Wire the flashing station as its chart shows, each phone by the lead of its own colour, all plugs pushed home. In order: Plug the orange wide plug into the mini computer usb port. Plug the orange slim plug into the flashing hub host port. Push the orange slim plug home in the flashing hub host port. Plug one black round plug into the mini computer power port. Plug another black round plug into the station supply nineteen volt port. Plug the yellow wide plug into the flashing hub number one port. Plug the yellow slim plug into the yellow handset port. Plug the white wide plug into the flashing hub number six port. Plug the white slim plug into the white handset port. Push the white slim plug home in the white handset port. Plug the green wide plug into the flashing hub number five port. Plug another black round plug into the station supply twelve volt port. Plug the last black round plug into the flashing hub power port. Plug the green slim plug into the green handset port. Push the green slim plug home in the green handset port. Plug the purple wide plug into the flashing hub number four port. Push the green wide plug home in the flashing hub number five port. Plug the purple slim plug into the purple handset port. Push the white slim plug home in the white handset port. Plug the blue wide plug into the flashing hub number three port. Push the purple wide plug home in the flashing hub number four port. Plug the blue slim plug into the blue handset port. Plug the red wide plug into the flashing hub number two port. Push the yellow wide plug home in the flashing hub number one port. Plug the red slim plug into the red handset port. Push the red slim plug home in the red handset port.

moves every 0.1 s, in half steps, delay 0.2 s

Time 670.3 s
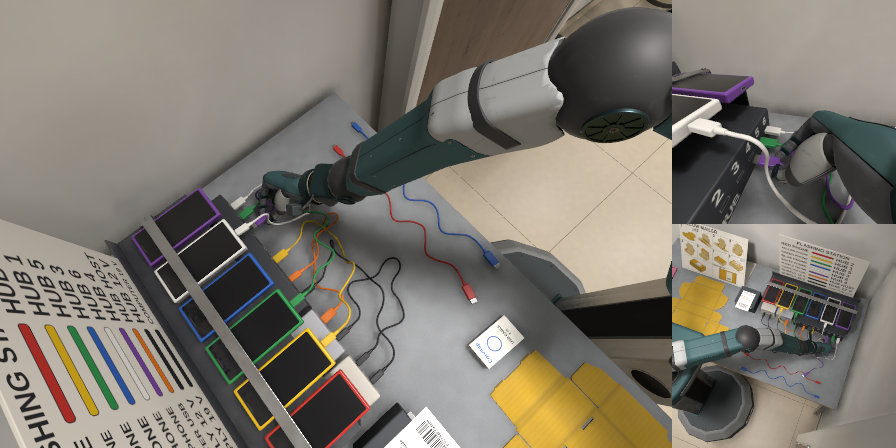C571 R453671308450576458442507581004t514532625i516558627m507545562e551562297

hold
hold
R497502499
R496502500
R494504501
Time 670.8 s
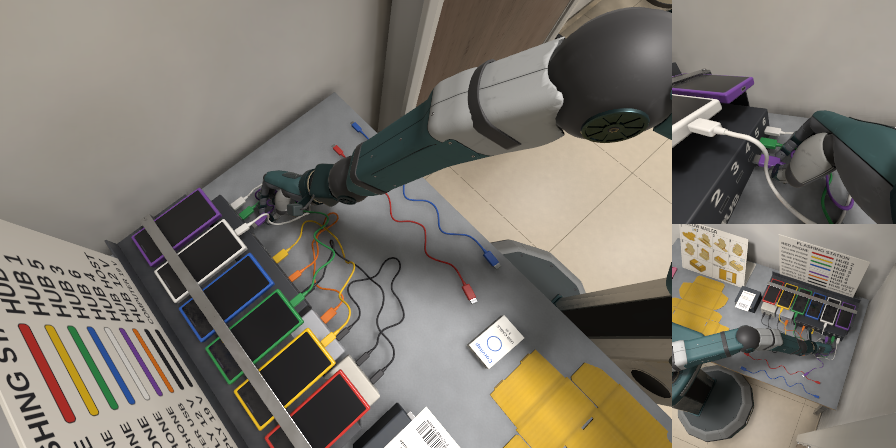C571 R453671308450576458442506581004t514532625i516558627m507545562e551562297

R494502501
R495502498
hold
hold
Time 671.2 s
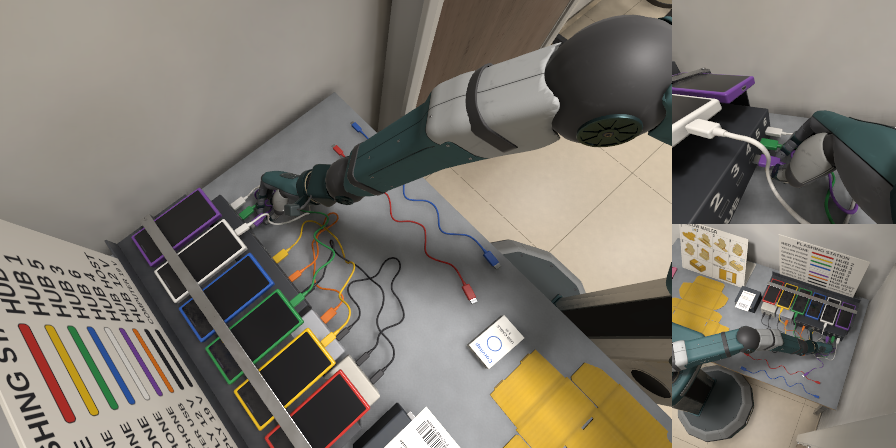C571 R451672308450576458442506581004t514532625i516558627m507545562e551564297

R500500500500500500500
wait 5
R499500498
R496500497
R496500497
R496500497
